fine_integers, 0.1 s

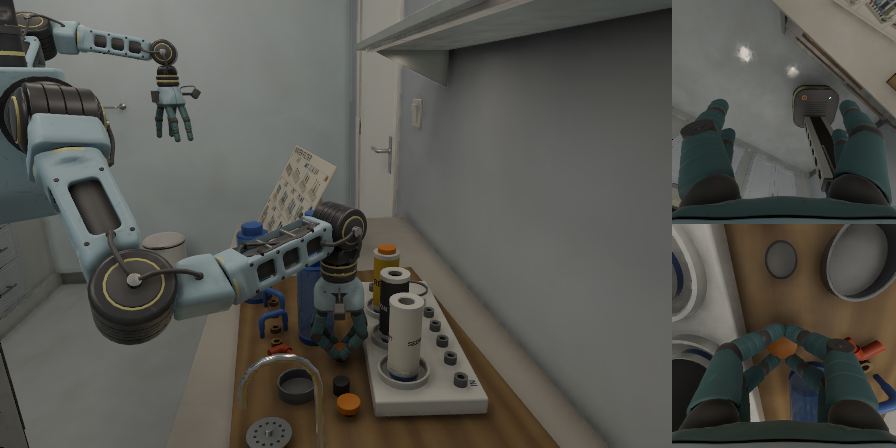R 379 -460 36, 0 0 -100, -75 66 0, 0, tips 20 -6 128, 19 7 129, -19 9 129, -19 -12 130. L 447 320 325, 0 0 -100, 0 -100 0, 112, tips 19 66 131, 19 -66 131, -19 -66 131, -19 66 131. Base. Camera -50 -930 470, 63 71 -32, 74 -67 0
37926,-45980,3598,-12961,28607,-23,0,2024,-648,12784,1857,706,12866,-1857,881,12865,-1857,-1187,12983,44696,32033,32484,31402,17,-12,11170,1858,6611,13104,1857,-6614,13101,-1857,-6613,13101,-1857,6614,13101,0,0,0

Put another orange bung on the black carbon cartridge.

37716,-46335,7709,-12976,28603,28,0,1841,-53,12492,1857,-841,12058,-1857,-711,12037,-1857,799,12042,44795,31892,32501,31406,17,-21,11170,1858,6611,13104,1857,-6614,13101,-1857,-6613,13101,-1857,6613,13101,-3,-1,-3
